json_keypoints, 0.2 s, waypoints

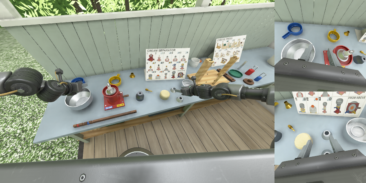R 595 -373 871, 68 27 -68, 39 -92 3, 59. L 545 341 1010, 77 -3 -64, -4 -100 0, 50. Base. Camera 126 -4 1447, 62 -3 -78, -4 -100 0
{"right": {"points": [512.6, -405.3, 952.1, 579.5, -336.9, 869.7, 609.9, -409.4, 871.8]}, "left": {"points": [452.9, 345.1, 1086.8, 543.4, 306.2, 1009.8, 546.1, 376.4, 1009.6]}, "base": [0.0, 0.0, 0.000]}

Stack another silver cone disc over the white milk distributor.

{"right": {"points": [527.6, -418.1, 923.2, 602.6, -353.1, 845.1, 626.5, -428.0, 845.4]}, "left": {"points": [453.0, 345.2, 1086.4, 543.4, 306.3, 1009.4, 546.2, 376.5, 1009.2]}, "base": [0.1, 0.0, 0.000]}
